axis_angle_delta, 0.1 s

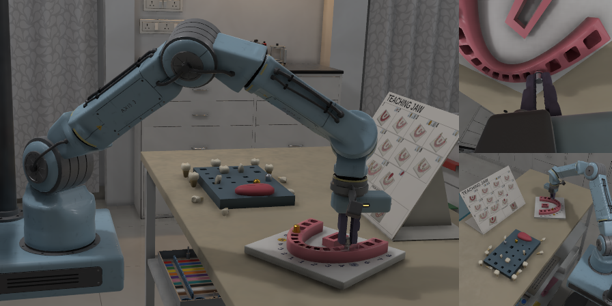R 576 -297 64, 0 1 -100, 99 -11 0, 11. Base. Camera 41 -1372 494, 26 94 -23, 96 -26 3

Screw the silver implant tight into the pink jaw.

position: 0.1 0.2 0.0; rotation: -0.02 -0.01 -1.00 26.3; gripper: 0.8
base: 0.0 0.0 0.0
